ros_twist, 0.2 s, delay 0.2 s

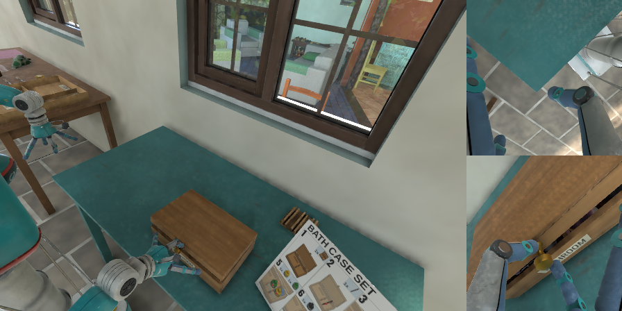R 357 -384 110, 83 -1 -56, -56 0 -83, 23, tips 0 -18 123, 96 0 108, 0 18 124, -96 0 108. L 326 337 158, 0 -13 -99, 0 -99 13, 84, tips 0 15 123, 94 0 111, 0 -83 118, -96 0 108. Base. Camera 108 -699 811, 67 42 -61, 59 -80 10

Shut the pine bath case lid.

right_twist: {linear: {x: 0.001, y: 0.000, z: -0.002}, angular: {x: 0.00, y: 0.00, z: 0.00}}
right_gripper: {position: 0.020}
right_thumb: {thumb_x: 0.000, thumb_y: 0.000, thumb_z: 0.000}
right_index: {index_x: 0.000, index_y: 0.000, index_z: 0.000}
right_middle: {middle_x: 0.000, middle_y: 0.000, middle_z: 0.000}
right_ring: {ring_x: 0.000, ring_y: 0.000, ring_z: 0.000}
left_twist: {linear: {x: 0.000, y: 0.000, z: 0.000}, angular: {x: 0.00, y: 0.00, z: 0.00}}
left_gripper: {position: 0.084}
left_thumb: {thumb_x: 0.000, thumb_y: 0.000, thumb_z: 0.000}
left_index: {index_x: 0.000, index_y: 0.000, index_z: 0.000}
left_middle: {middle_x: 0.000, middle_y: 0.000, middle_z: 0.000}
left_ring: {ring_x: 0.000, ring_y: 0.000, ring_z: 0.000}
cmd_vel: {linear: {x: 0.000, y: 0.000}, angular: {z: 0.00}}
